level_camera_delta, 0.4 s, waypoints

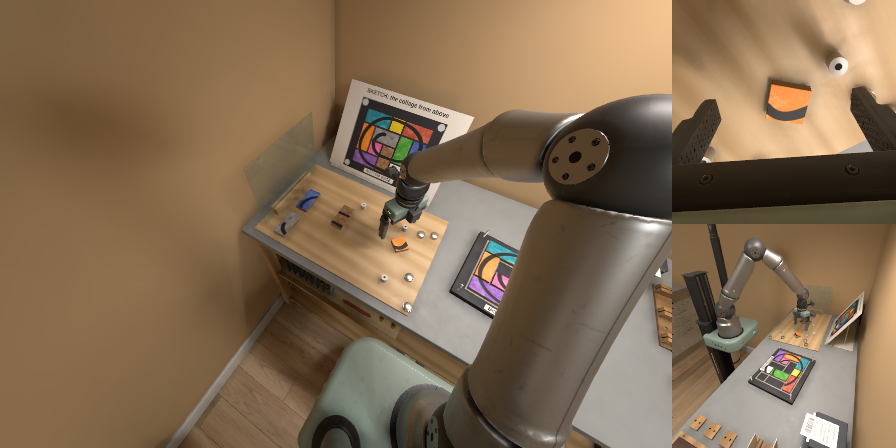R 183 608 414, 1 100 0, 87 0 50, 104. Base. Camera 690, 0 82 57, 100 0 0

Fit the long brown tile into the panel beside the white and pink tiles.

R355503575501448501500
